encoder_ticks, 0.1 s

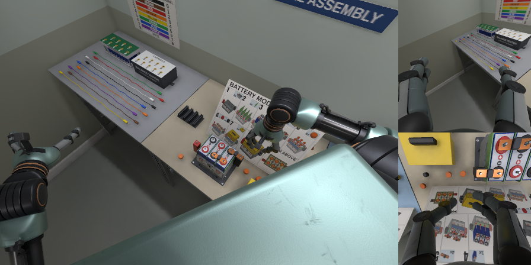R joints -23 62 135 54 -93 8, 297 -345 211, -2 -2 -100, 86 51 -2, 28, tips 0 -23 145, 12 22 146, -12 22 147. L joints -13 17 135 0 -55 92, 530 283 349, 93 4 -37, -5 -97 -25, 126, tips 0 75 145, 12 -74 147, -12 -74 147. Torso joints 935. Base. Camera 114 -26 801, 48 -20 -86, -39 -92 0
1785,2750,3588,2660,986,2137,28,0,-23,145,12,22,146,-12,22,147,1905,2243,3588,2051,1426,3094,126,0,75,145,12,-74,147,-12,-74,147,935,0,0,2048

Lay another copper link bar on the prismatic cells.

1877,2773,3535,2716,908,2102,28,0,-23,145,12,22,146,-12,22,147,1905,2244,3588,2052,1426,3096,126,0,75,145,12,-74,147,-12,-74,147,935,0,0,2048
